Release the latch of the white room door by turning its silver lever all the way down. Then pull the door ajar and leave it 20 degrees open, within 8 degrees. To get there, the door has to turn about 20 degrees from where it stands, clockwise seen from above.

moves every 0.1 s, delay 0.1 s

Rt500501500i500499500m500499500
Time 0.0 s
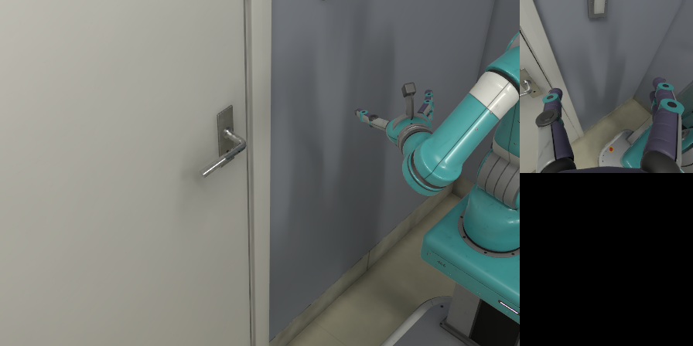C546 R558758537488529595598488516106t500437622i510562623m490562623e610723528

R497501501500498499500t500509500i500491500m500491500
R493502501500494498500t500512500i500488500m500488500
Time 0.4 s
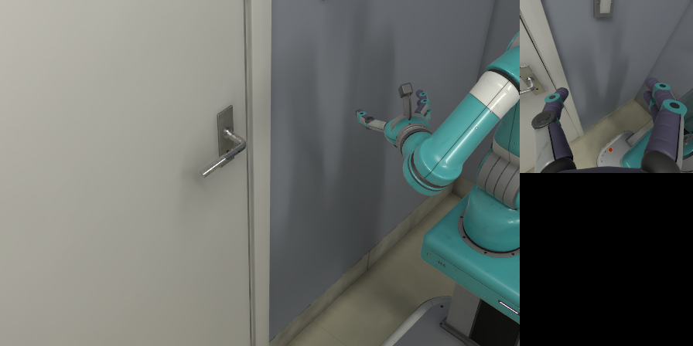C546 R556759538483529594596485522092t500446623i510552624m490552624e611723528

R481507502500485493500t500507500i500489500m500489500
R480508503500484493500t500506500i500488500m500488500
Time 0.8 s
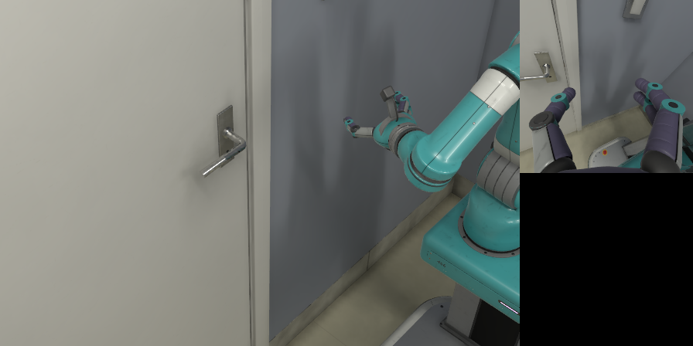C546 R548761538469531590589477539073t500454622i510541623m490541623e612723530

R478508502500483492500t500508500i500488500m500488500
R477508502500484492500t500508500i500494500m500494500
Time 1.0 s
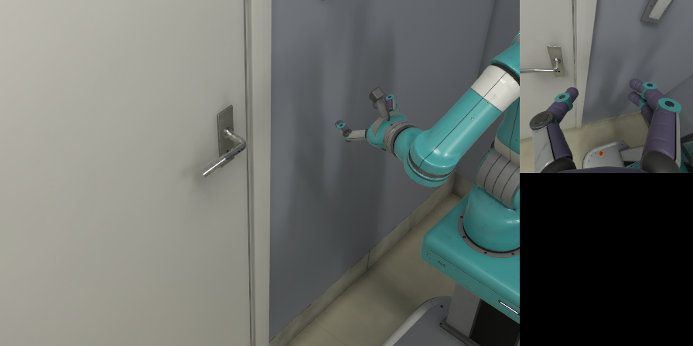C546 R542764539457534584580470553060t500458622i510533623m490533623e614723531

R477509503500484491500t500509500i500495500m500495500
R477509503500483491500t500509500i500496500m500496500
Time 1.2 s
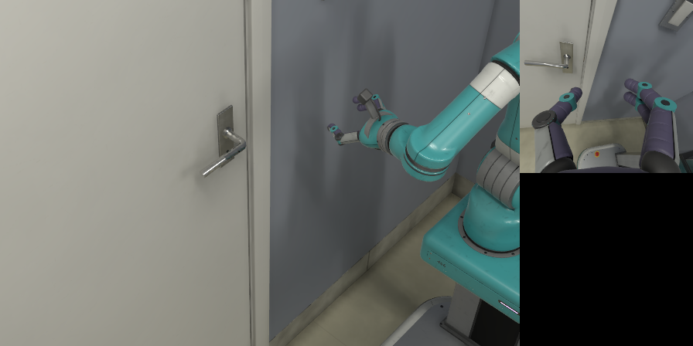C546 R537766540450537578571465561051t500463622i510528623m490528623e615723532

R477508503500483491500t500504500i500499500m500499500
R477508503500484491500t500507499i500493499m500493499
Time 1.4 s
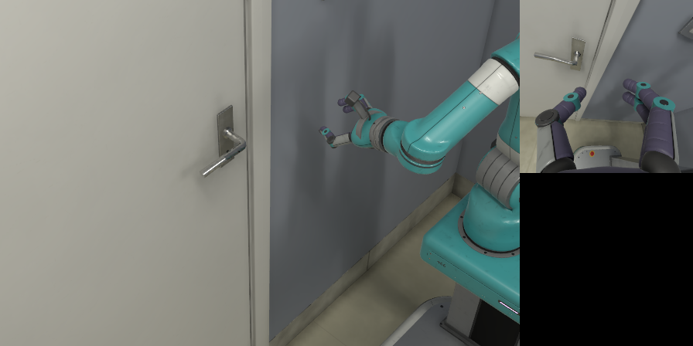C546 R532768540443541572560461570043t500469622i510526623m490526623e616723533

R476509503500484491500t500504500i500499500m500498500
R475509504500484491500t500507499i500495499m500495499
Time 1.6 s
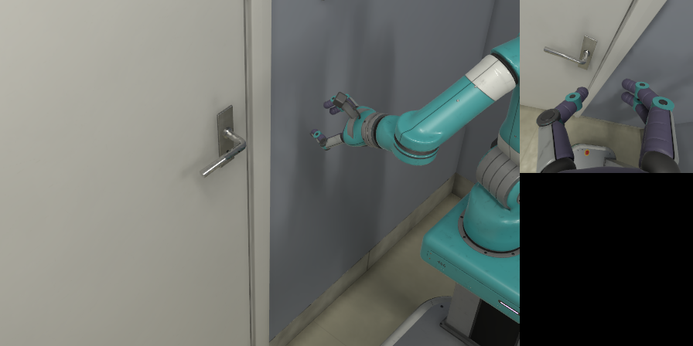C546 R526770541439545565549457576038t500471622i510524623m490524623e616723533

R475510504501484491500t500515497i500490498m500490498
R475510503501484490500t500501500i500501500m500502500
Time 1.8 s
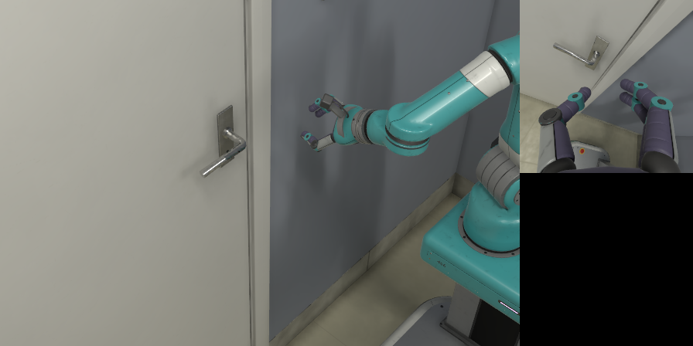C546 R521772541435549558536454581033t500475622i510522623m490522623e616723533

R475510503501484490500
R474511504502484491500m500506501
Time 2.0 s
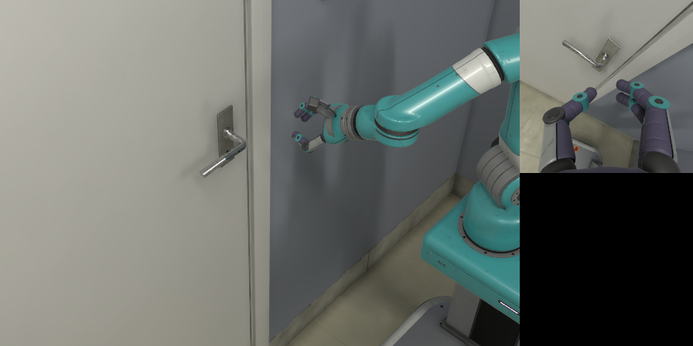C546 R515774542432554550523451584026t500479621i510520622m490520622e614723533

R474511504502484491500
R474512503502484490500
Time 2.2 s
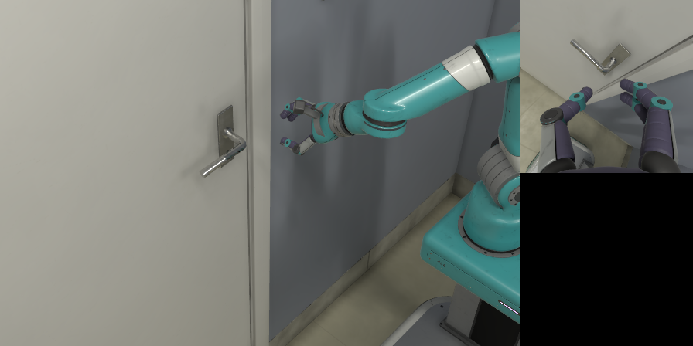C546 R510777543431558543509448585034t500475622i510523623m490524623e611723532

R474513504503484491500
R474513504503484491500
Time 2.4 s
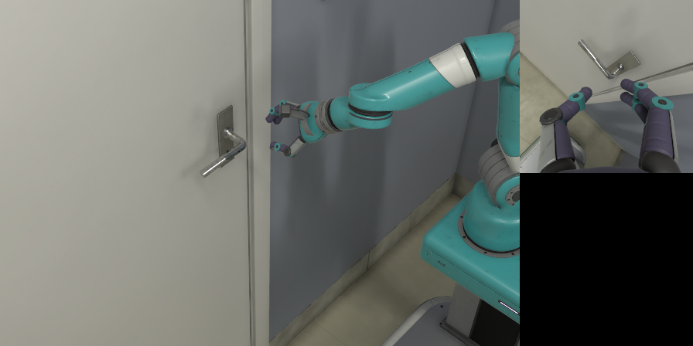C546 R504780543431563535495447584035t500475622i510524623m490524623e606724532

R474514503503485491500
R475515503503485491500
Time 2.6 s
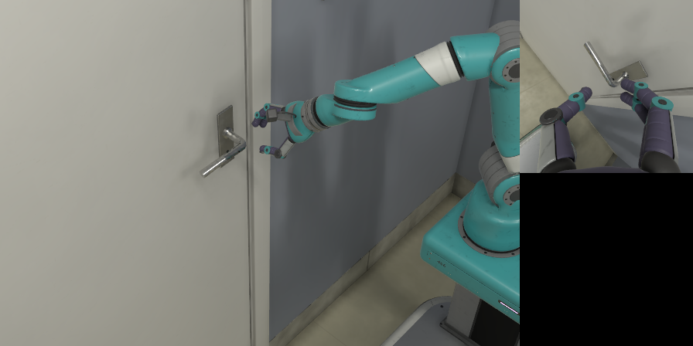C546 R498783544431567529481446582035t500475622i510524623m490524623e601724532

R476516503503485491500
R477517504504485492500
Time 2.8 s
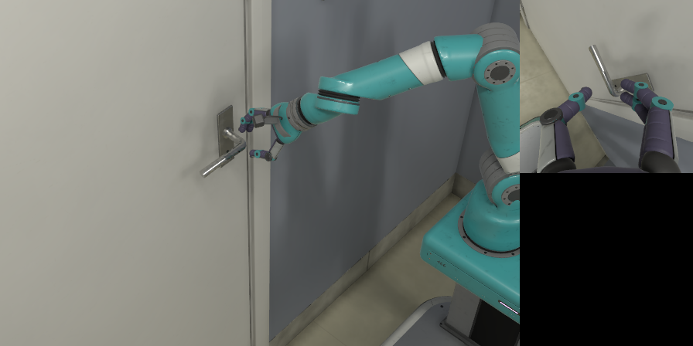C546 R494786544433570525472445579035t500475622i510524623m490524623e595726533

R479519503504485493500
R481520502504485493500
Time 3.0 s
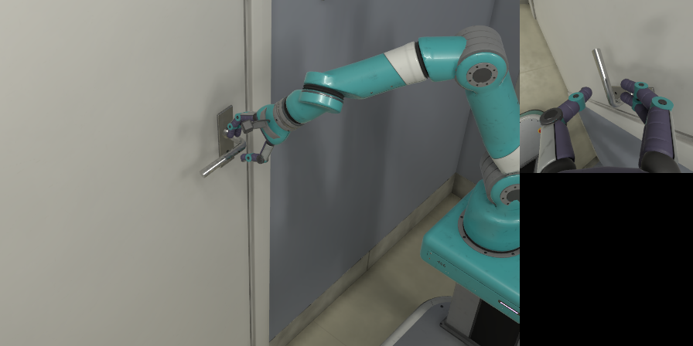C546 R488790545436574518457446572035t500475622i510524623m490524623e589728534

R482521503504486494500
R482523503503487495500
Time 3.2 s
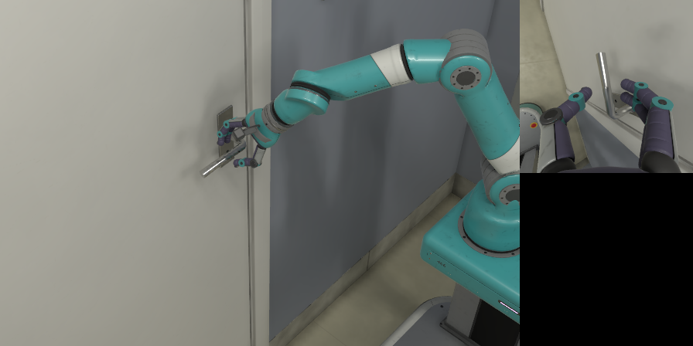C546 R484795546438577513447446565035t500475622i510524623m490524623e583731535

R481526502502491496500
R481529501
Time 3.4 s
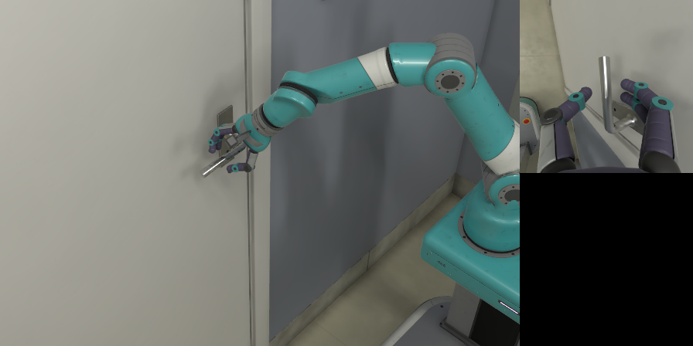C546 R480800546440579509439447559035t500475622i510524623m490524623e578734536

R484528500501499500500
R488525499
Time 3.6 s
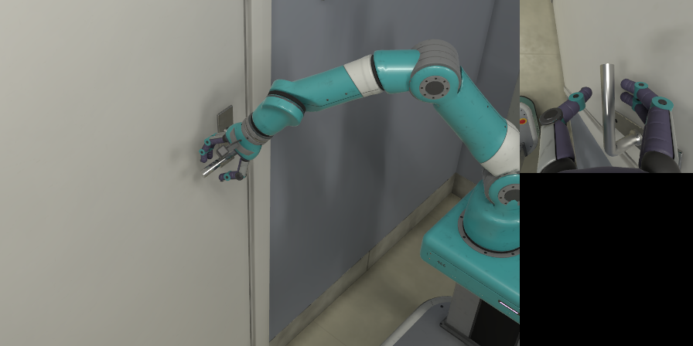C546 R476807547441580509438447558035t500475622i510524623m490524623e572738537

R491520499
R493515499
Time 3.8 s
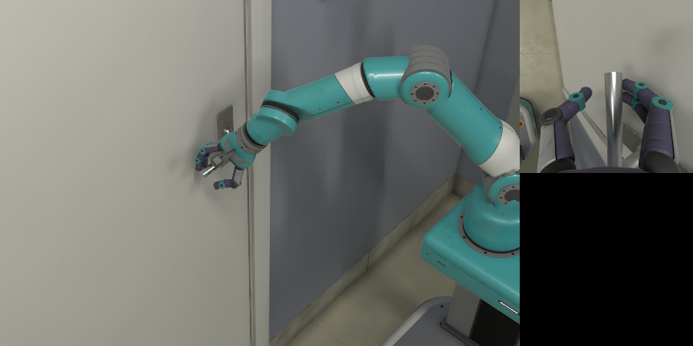C546 R474811546441580509438447558035t500475622i510524623m490524623e568741537

R496509499
hold
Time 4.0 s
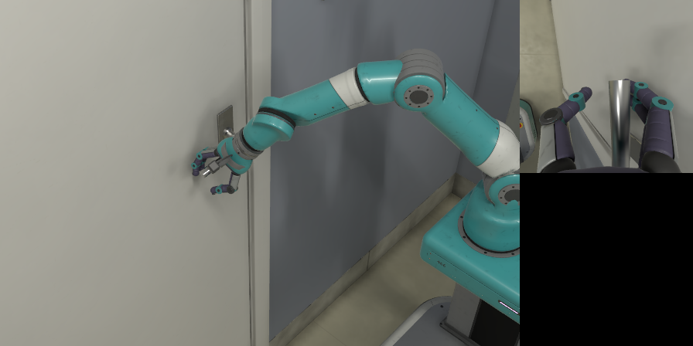C546 R472814546440580509438447558035t500475622i510524623m490524623e566743537

hold
Ri500499500m500499500
Ri500492502m500492502
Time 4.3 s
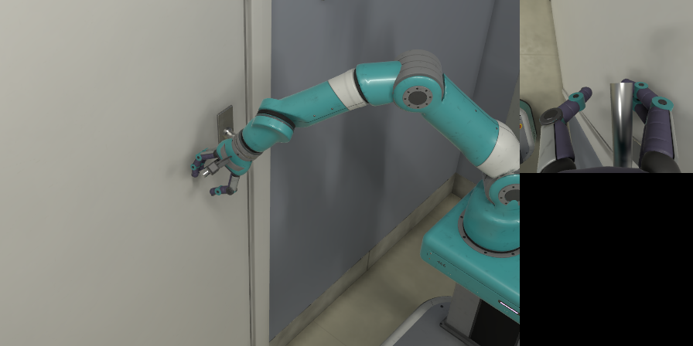C546 R472815546440580509438447558035t500475622i510524623m490524623e565743537

Ri500486497m500483495
Ri500485496m500483494
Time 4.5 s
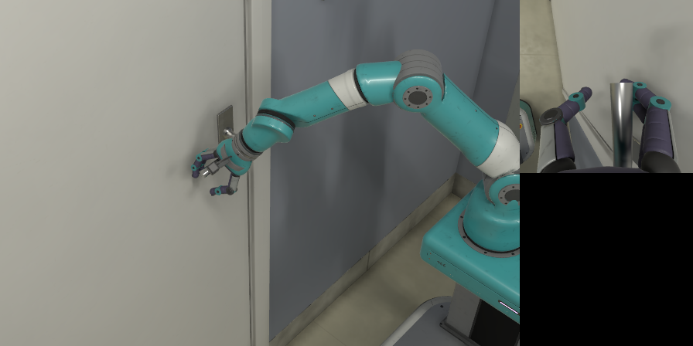C546 R472815546440580509438447558031t500475622i510521624m490521624e566743537

Ri500484494m500483493
Ri500487496m500485492
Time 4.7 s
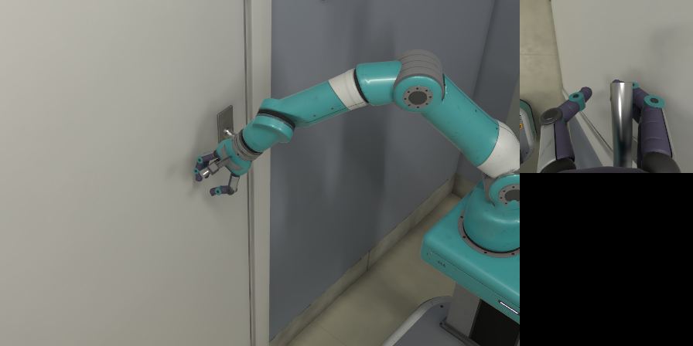C546 R472815546440580509438447558020t500475622i510511621m490509619e566743537

Ri500489497m500485491
Rm500486490
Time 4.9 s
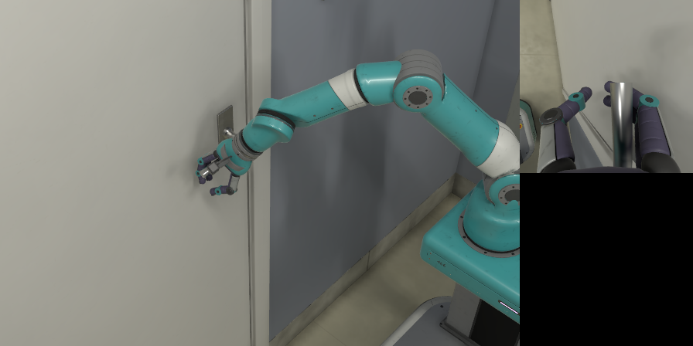C546 R472815546440580509438447558014t500475622i510505619m490502616e566743537

Rm500487489
Rm500490490
